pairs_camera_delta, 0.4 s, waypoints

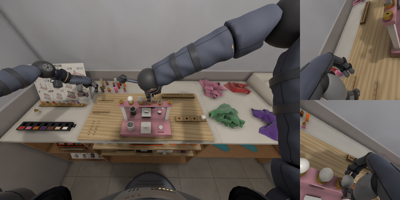R 1 -12 530, -1 66 75, 22 -73 65, 22, tips 15 29 124, 23 66 125, 6 66 125, -10 43 56, -22 42 51. L -356 -41 604, 0 66 75, -77 48 -43, 35, tips 16 -22 124, 23 -72 125, 6 -72 125, -10 -40 66, -21 -39 59. Base. Head 0 48. Camera 1456, 0 -67 -74

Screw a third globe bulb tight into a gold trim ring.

R: position x=+1 y=+1 z=+1 rotation rx=-0.2 ry=+20.5 rz=+21.9 grip=-15 thumb thumb_x=+2 thumb_y=+14 thumb_z=-4 index index_x=-1 index_y=-6 index_z=-2 middle middle_x=+0 middle_y=-7 middle_z=-3 ring ring_x=+0 ring_y=+0 ring_z=+0 little little_x=+1 little_y=-1 little_z=+1 | L: position x=+0 y=+0 z=+1 rotation rx=-0.1 ry=+0.0 rz=+0.0 grip=-1 thumb thumb_x=+0 thumb_y=+0 thumb_z=+0 index index_x=+0 index_y=+0 index_z=+0 middle middle_x=+0 middle_y=+1 middle_z=+0 ring ring_x=+0 ring_y=+0 ring_z=-1 little little_x=+0 little_y=+0 little_z=+0 | base forward=+0 left=+0 turn_left=+0.0
